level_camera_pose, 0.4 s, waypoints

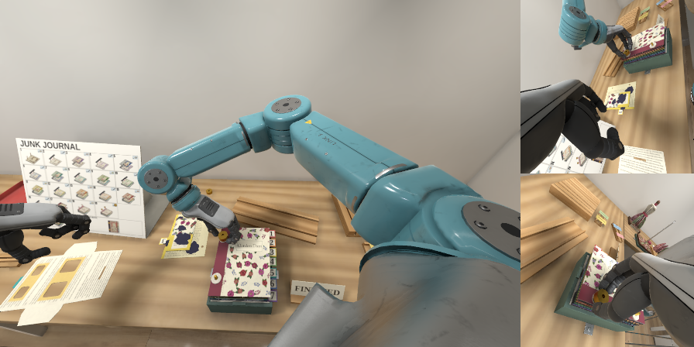R -98 437 268, 0 100 -1, 95 0 -31, 26, tips 15 26 124, 24 67 125, 6 67 125. L -397 355 193, 0 100 0, -73 0 -69, 20, tips 17 -22 106, 17 -71 108, 6 -43 74. Base. Head -43 40. Camera 557, 0 64 76, 100 0 0
R476609317500600499595500469026t500500500i500500500m500500500 L401589298500600500427500431020t500500500i500500500m500500500 B500500500 E500500

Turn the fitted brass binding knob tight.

R476610317500600500600500496026t499500500 L401589298500600500427500432021
